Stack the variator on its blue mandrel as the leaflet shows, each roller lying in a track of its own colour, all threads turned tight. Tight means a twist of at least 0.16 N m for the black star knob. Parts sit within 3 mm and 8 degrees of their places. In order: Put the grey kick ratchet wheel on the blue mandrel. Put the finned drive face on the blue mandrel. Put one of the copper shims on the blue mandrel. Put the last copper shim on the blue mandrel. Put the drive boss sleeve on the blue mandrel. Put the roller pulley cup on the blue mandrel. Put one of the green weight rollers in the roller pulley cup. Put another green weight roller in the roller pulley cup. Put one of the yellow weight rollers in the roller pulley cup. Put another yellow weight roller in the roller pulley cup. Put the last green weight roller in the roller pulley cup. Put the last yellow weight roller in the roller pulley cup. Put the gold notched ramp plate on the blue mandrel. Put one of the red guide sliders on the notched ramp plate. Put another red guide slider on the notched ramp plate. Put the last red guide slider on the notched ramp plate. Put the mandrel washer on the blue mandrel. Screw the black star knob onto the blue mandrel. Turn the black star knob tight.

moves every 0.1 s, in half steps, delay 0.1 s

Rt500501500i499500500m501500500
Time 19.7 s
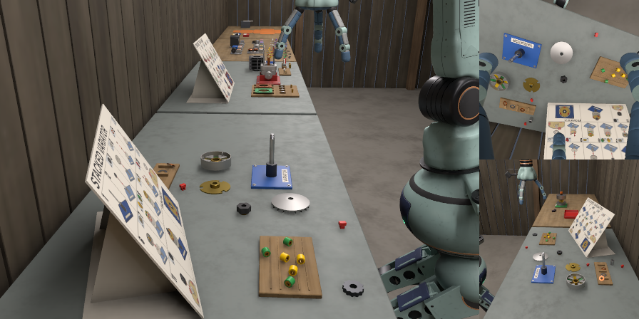C521 R541534504500600500472500404142t500418647i571541647m429541647e623474533

R497510489t500512500i490494500m510494500
R491524472
R480544451t500510499i491495499m509495499
R474562431t500507499i491495499m509495499
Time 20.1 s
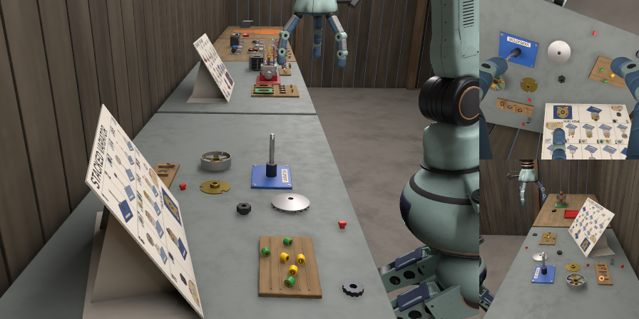C521 R539539498500600500472500404123t500430647i560535647m440535647e619474532

R470576419500502500500t500506500i490495500m510495500
R470582416t500505500i490494500m510494500
R471586417499502501500t500506500i489494500m511494500
R474588417499502501500t500507500i490494500m510494500
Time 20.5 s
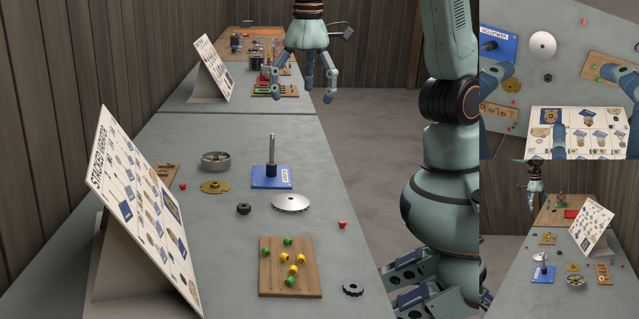C521 R533555483500600501471501404102t500437647i550529647m450529647e609476526

R480588417499502501500t500508500i490494500m510494500
R487590415497502500500t500509500i490494500m510494500
R501584412497504500500t500509500i490494500m510494500
R515578406t500509500i490494500m510494500
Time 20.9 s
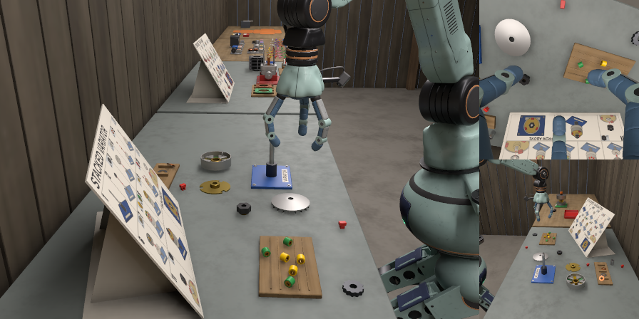C521 R530576462500600500469501405073t500449646i536521647m464521647e593483512

R527570402499502501500t500511500i496497500m504497500
R536564402499502501500t500512500i496497500m504497500
R544560401t500512500i497498500m503498500
R549554403497502500500t500503499i493496498m507496498
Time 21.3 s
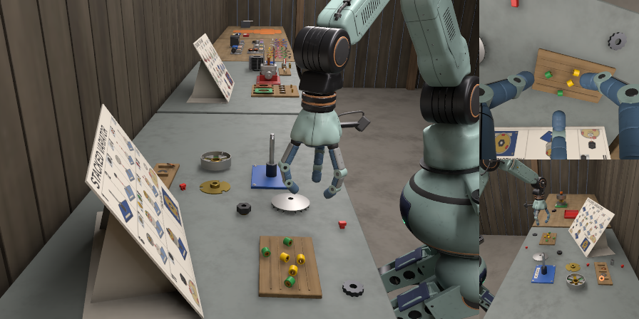C521 R536589443500600501468501405056t500461647i530517647m470517647e589488502

R550554404t500510497i483490494m517490494
R552558405500502500500t500504499i496498499m504498499
R546560420500502500500t500510498i492496497m508496497
R538562437t500498502i509506503m491506503
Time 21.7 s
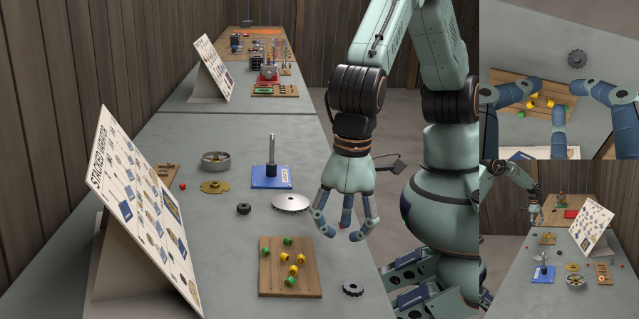C521 R546602422500600501467501406035t500470645i520511644m480511644e587495487

R523554461
R509544481
R503528494
hold
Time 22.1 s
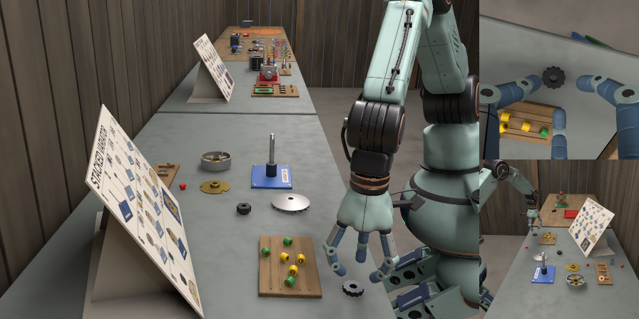C521 R551613415500600501466501406048t500468647i527516646m472516646e586502477

hold
hold
hold
R496514507500502500500
R493528513
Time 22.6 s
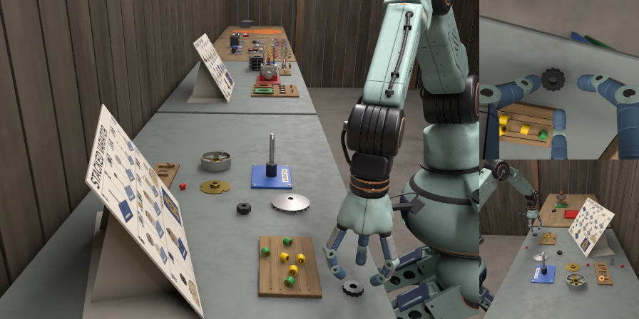C521 R551613415500600500466500406048t500468647i528516646m472516646e586502478

R493536510
R497536506
R500530503
R500520500
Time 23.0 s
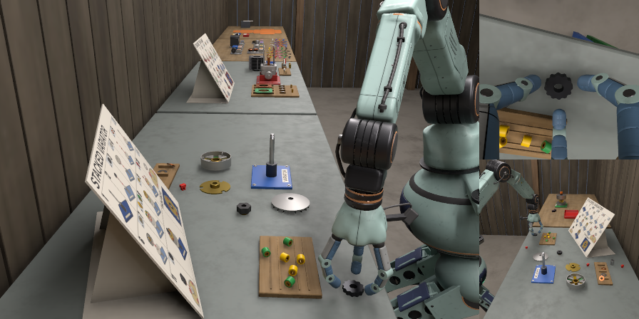C521 R550620417500600500466500406048t500468647i528516646m472516646e584505476

R500510500
hold
hold
Rt500505500i497498500m503498500
hold
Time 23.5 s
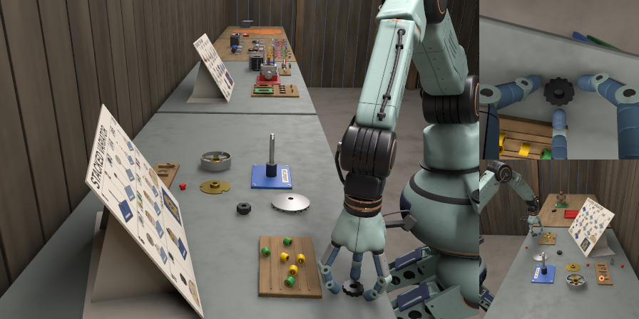C521 R550623417500600500466500406048t500468647i528516646m472516646e583506476

Rt500505500m503498500
Rt500505500i497498500m503498500
Rt500505500i497498500m503498500
Rt500505500i497498501m503498501
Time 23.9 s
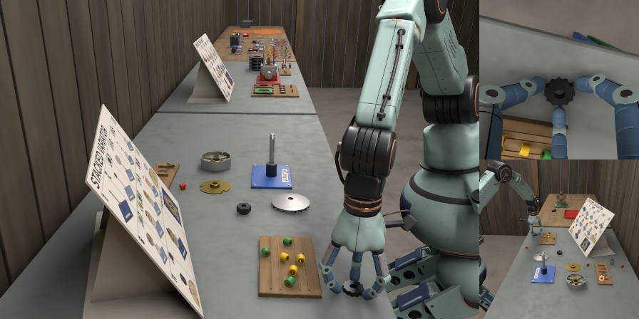C521 R550623417500600500466500406040t500473647i525514646m475514646e583506476

Rt500505500i497498501m503498501
Rt500505500i496498500m504498500
Rt500500499i499500500m505497500
Rt500502499i497498499m503498499
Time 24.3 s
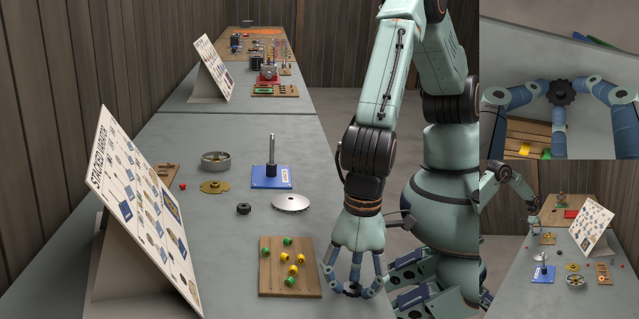C521 R550623417500600500466500406033t500478647i523513647m478512647e583506476

Rt500506498i492496497m507496497
Rt500507498
hold
hold
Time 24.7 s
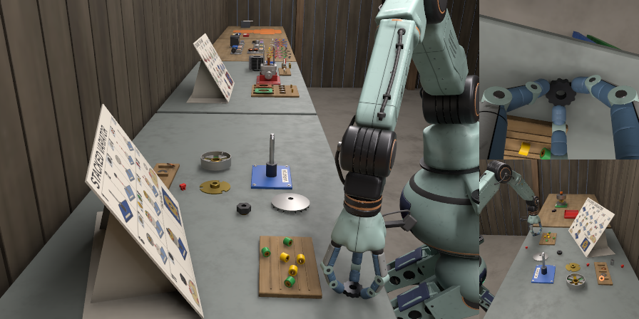C521 R550623417500600500466500406031t500479647i522512646m479512647e583506476

R499484501
R497464509i493496497
R492444534
R486436564
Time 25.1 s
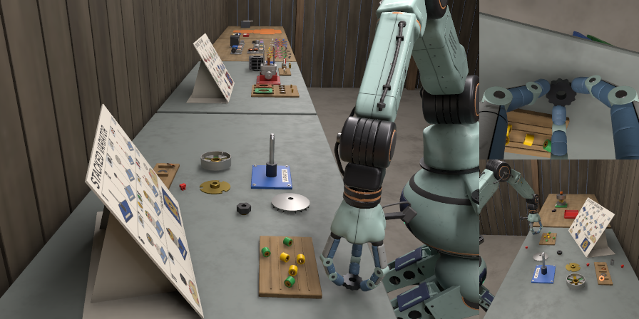C521 R549616420500600500466500406031t500479647i522512646m479512647e584501480

R478440592
R473448610500502500500
R470456618
R472460619
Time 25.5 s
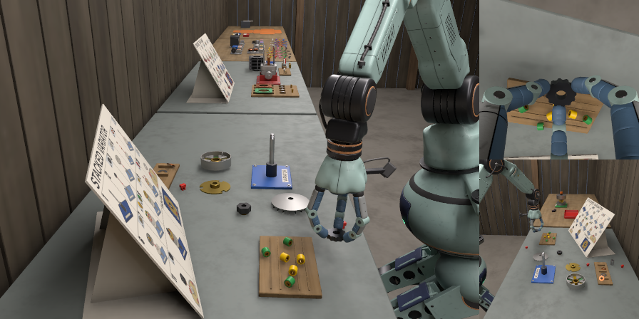C521 R544605439500600499465499406031t500479647i522512646m479512647e587492493

R470462621501502499500
R470462621
R469462620
R470462618
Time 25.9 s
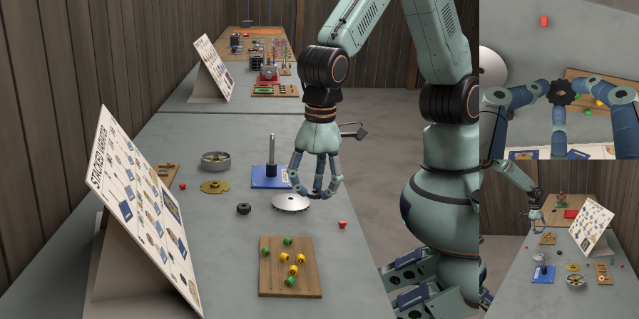C521 R538597466500600499464499407031t500479647i522512646m479512647e591484510

R472462619503502500500
R472460619
R472460619
R469462620501502499500
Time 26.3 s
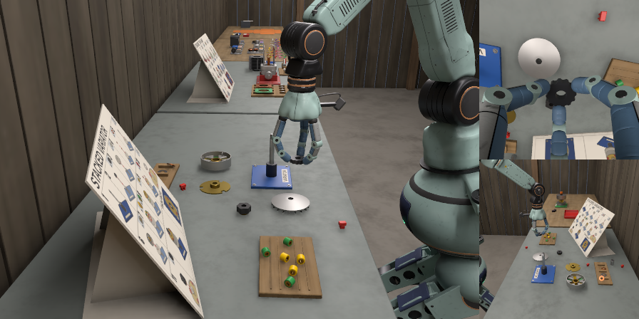C521 R532588492500600499463499407031t500479647i522512646m479512647e598480522

R469462620
R469462620503502500500
R469464620
R469470617
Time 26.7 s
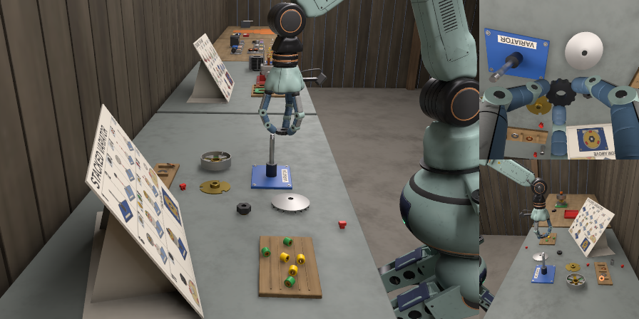C521 R526580518500600499462499408031t500479647i522512646m479512647e603478529

R474488600
R479508580
R487524548
R495532520
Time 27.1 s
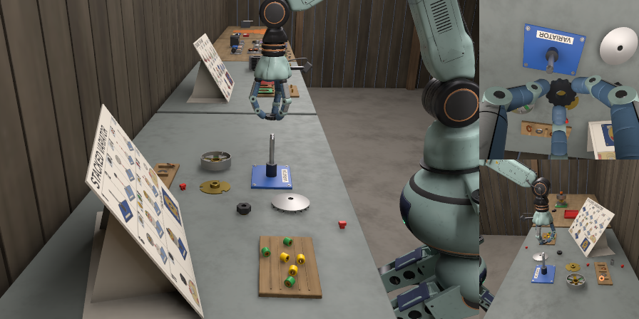C521 R521579538500600499462499408031t500479647i522512646m479512647e600479532

R499522504
Ri494495498m506495497
hold
hold
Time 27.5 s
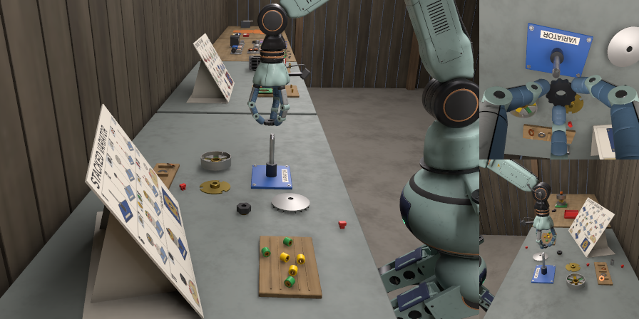C521 R521582539500600500462500408031t500479647i522512646m479512646e598480532

R506516506501510501500
R510532510501516501500
R507536510503514500500
R503532506503510500500
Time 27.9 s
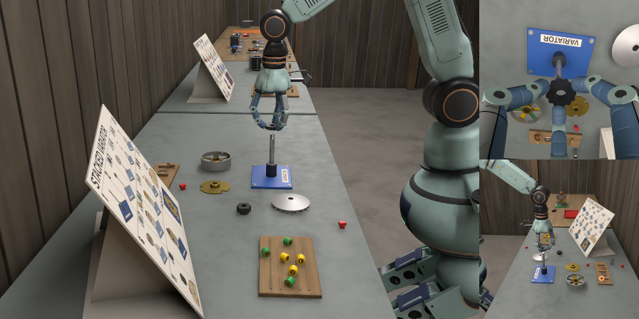C521 R522587540500600501455501411031t500479647i522512647m479512646e598480533

R501524501
R503518500
R500516500
R500518500
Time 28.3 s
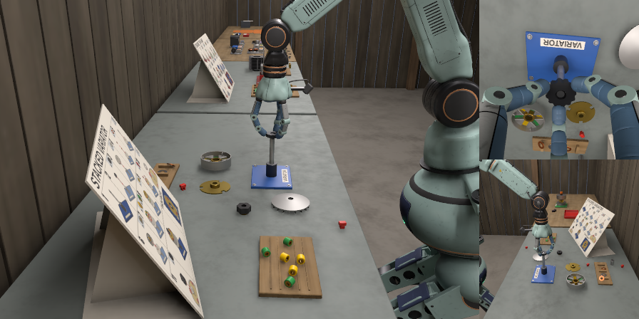C521 R523592541500600502452501412031t500479647i522512647m479512646e595481533

R500524500
R500530500
R500538500
R500546500
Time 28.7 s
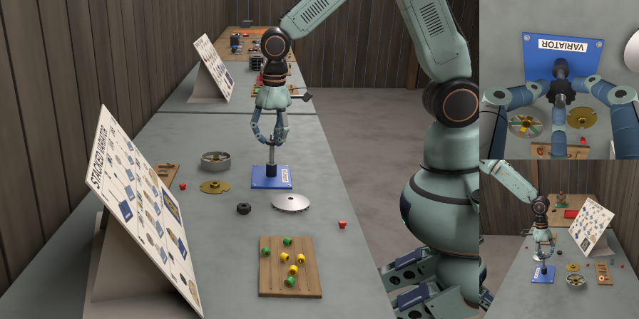C521 R523598541500600502452502412031t500479647i522512647m479512646e592483533

R500548500
R500548500
R500540500
R500530500
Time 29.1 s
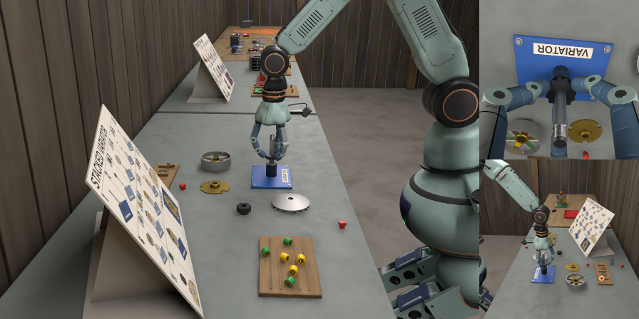C521 R523609541500600502452502412031t500479647i522512647m479512646e586486534

R500514500
hold
hold
Rt500503499i496498499m503498499
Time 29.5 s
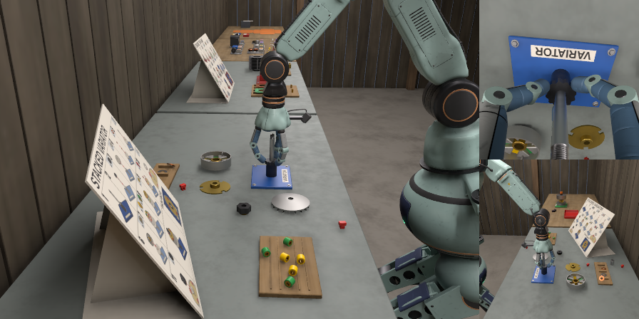C521 R523611541500600502452502412031t500479647i522512647m479512646e584487534

Rt500501500i499500500m501500500
Rt500498500i502501500m498501500
R500502500t500496500i504502500m496502500
Rt500490500i507504500m493504500
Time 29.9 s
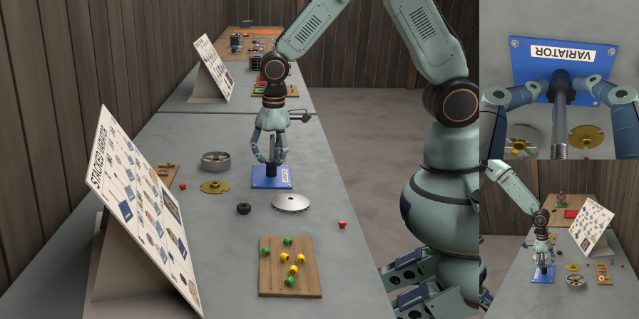C521 R523611541500600502452502412034t500477647i524513647m478513647e584487534

Ri505503500m495503500
Ri501502500
hold
Rt500500499
hold
